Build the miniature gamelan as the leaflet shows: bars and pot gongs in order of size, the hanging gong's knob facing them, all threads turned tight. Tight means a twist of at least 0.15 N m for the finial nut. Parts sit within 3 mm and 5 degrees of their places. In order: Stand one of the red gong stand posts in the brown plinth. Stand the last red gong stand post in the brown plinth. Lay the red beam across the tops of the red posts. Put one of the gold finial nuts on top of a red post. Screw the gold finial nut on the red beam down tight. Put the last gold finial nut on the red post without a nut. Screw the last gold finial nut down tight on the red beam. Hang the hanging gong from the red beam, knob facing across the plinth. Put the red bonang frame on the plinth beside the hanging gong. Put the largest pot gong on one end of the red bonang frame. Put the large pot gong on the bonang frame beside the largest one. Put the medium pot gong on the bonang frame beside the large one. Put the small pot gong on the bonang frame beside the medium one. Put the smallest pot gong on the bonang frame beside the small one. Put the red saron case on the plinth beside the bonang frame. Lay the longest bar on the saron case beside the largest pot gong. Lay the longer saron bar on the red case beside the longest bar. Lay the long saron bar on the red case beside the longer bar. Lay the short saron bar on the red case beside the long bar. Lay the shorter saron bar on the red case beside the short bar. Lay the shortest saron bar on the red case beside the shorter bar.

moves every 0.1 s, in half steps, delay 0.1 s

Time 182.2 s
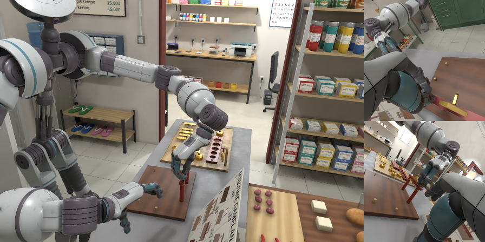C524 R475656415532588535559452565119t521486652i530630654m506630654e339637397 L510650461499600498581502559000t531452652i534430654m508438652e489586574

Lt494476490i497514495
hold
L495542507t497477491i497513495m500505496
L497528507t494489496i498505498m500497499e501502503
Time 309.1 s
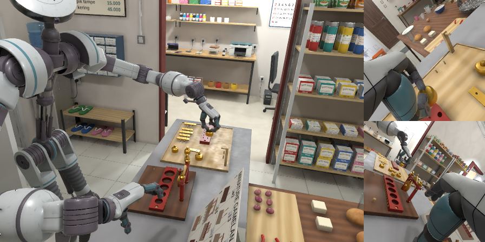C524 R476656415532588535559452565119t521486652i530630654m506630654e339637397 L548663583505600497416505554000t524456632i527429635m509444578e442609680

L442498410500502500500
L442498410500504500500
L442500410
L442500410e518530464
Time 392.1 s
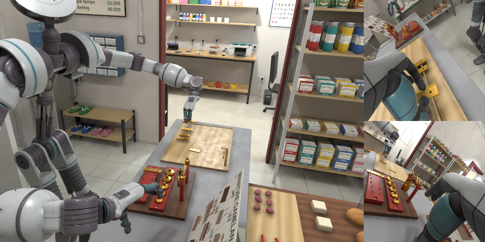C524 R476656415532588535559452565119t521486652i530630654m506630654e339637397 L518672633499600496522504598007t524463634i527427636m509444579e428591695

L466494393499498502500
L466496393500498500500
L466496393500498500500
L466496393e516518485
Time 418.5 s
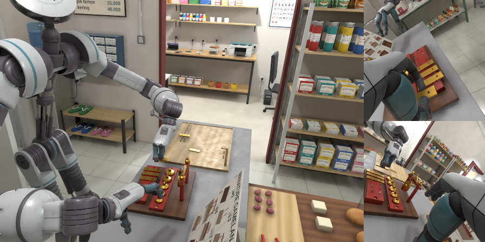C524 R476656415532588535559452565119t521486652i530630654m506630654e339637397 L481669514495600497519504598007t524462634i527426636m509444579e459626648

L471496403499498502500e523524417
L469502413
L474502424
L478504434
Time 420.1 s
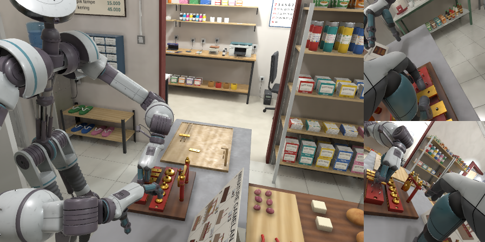C524 R476656415532588535559452565119t521486652i530630654m506630654e339637397 L470673480492600499517503599007t524462634i527426636m509444579e465636616

hold
L500500500
L500502500502500501500
L500504500
L500506500
L500508500
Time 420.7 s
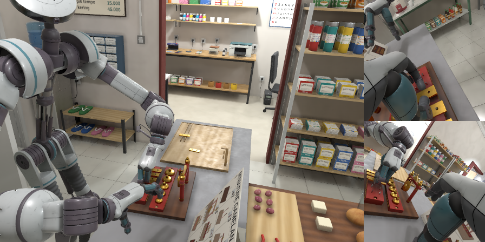C524 R476656415532588535559452565119t521486652i530630654m506630654e339637397 L470674480491600500517502599007t524462634i527426636m509444579e466636616

L499508502
L500508500
L500510500
L500508500
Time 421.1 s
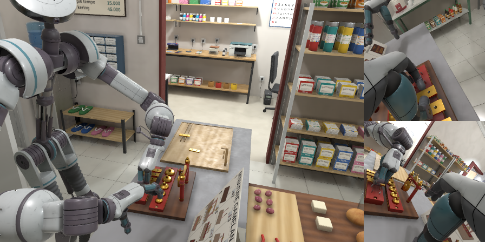C524 R476656415532588535559452565119t521486652i530630654m506630654e339637397 L470676480491600500517502599007t524462634i527426636m509444579e465636616

L500504500
hold
hold
L500504500t501495498i500504498
Lt500501500i500501500
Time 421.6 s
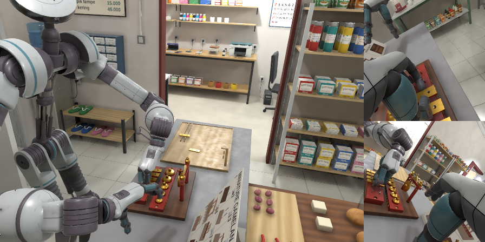C524 R476656415532588535559452565119t521486652i530630654m506630654e339637397 L470677480491600500517502599007t525462634i527426636m509444579e465637616

Li500499500
hold
Lt500502501i500498500
Lt500503501i500498500
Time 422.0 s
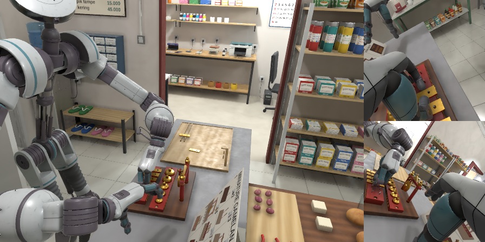C524 R476656415532588535559452565119t521486652i530630654m506630654e339637397 L470677480491600500517502599007t525462634i527425636m509444579e465637616

Lt500507501i499495500m500500501
Lt500510502i499492499m500501506
Lt500510502m500500507
Lt499508500m500500507
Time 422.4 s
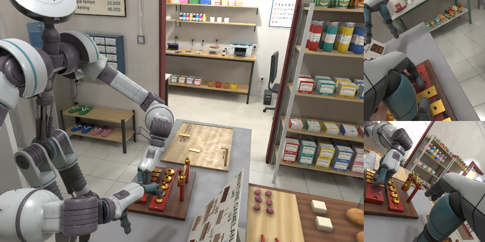C524 R476656415532588535559452565119t521486652i530630654m506630654e339637397 L470677480491600500517502599015t525467633i526419636m509445583e465637616

L501492503m500500507
L500472504m500501506
L507460522t500501500i499500500
L517464551498502499500t500495500m500500502
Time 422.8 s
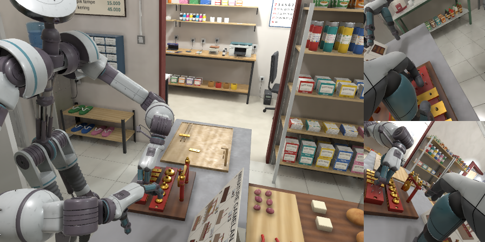C524 R476656415532588535559452565119t521486652i530630654m506630654e339638397 L470673480491600500517502599022t524473633i526416635m509446591e465636616

L527480581t501494499
L532490600t500495500
L536498608500502500500e482470598
L536502608499502497500e478468597
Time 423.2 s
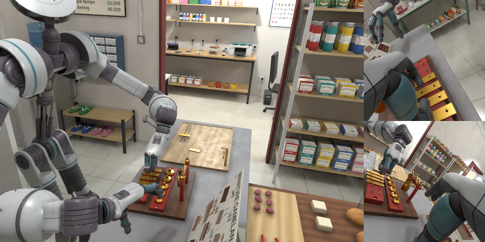C524 R476656415532588536559452565119t521486652i530630654m506630654e339638397 L476669498492600499517503598016t524467633i525417635m509446592e464631630

L537506606e471468592
L537506606500502500500
L536504608501502498500
L535508610
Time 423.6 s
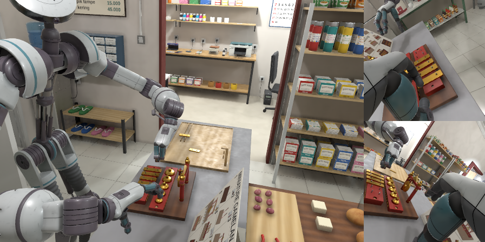C524 R476656415533588535559452565119t521486652i530630654m506630654e339637397 L485670525494600498519503598015t524467633i525417635m509446592e456623655

L536506608500502500500
L537504606
L537506606501500498500
L536506608501500498500
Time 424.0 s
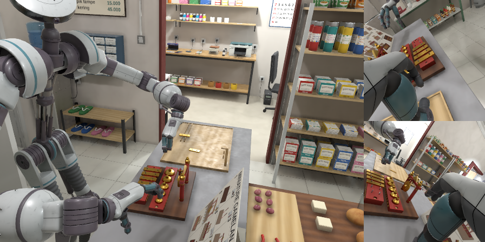C524 R476656415533588535559452565119t521486652i530630654m506630654e339637397 L492671545495600497520504598015t524467633i525417635m509446592e450617667

L536506608501502498500e466458556
L534506607e468458550
L536506608500502500500e468462545
L537506606498502499500e470466540
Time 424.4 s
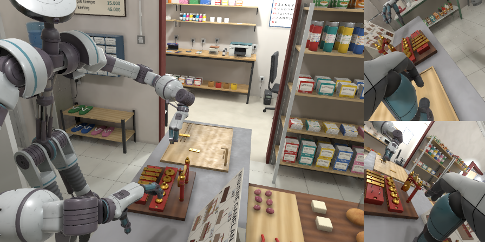C524 R476656415533588535559452565119t521486652i530630654m506630654e339637397 L500672568497600496521504598015t524467633i525417635m509446592e442608680

L537506606
L534508607501502498500
L534510603
L533512594501500498500
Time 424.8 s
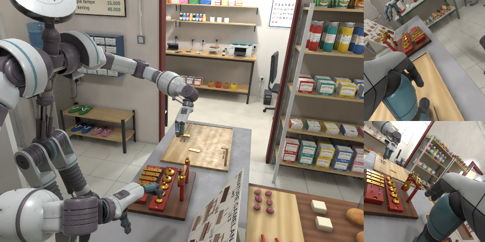C524 R476656415533588535559452565119t521486652i530630654m506630654e339638397 L509673594498600495522505597015t524467633i525417635m509446592e434600689

L525520574
L517524551
L507522526
L503510510
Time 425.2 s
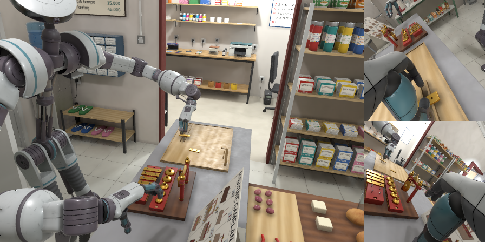C524 R476656415532588535559452565119t521486652i530630654m506630654e339638397 L513677606498600495522506597015t524467633i525417635m509446592e432600691

hold
hold
hold
L501512496501502498500
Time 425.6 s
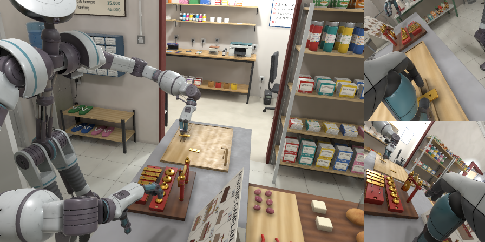C524 R476656415532588535559452565119t521486652i530630654m506630654e339637397 L513678606498600495522505597015t524467633i525417635m509446592e432600691

L502524494
L501526496500500500500
L502520501e503502497
hold
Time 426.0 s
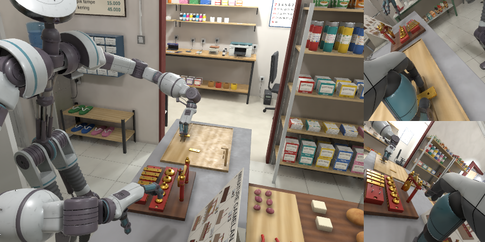C524 R476656415532588535559452565119t521486652i530630654m506630654e339637397 L513683606499600495523505597015t524467633i525417635m509446592e433602689

L500502500
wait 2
Lt500501500i500502500
Lt500497500i500505500
hold
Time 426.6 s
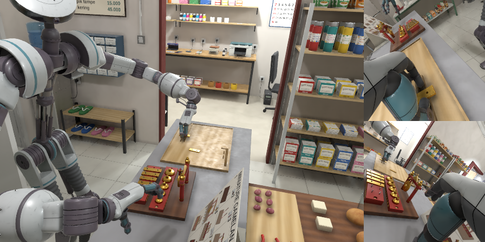C524 R476656415532588535559452565119t521486652i530630654m506630654e339637397 L513683606499600495523505597015t524467633i526417635m509446592e433602689

Lt500496500i500505500
Lt500497500i500505500
Li501505500
Lt500497500i501505500
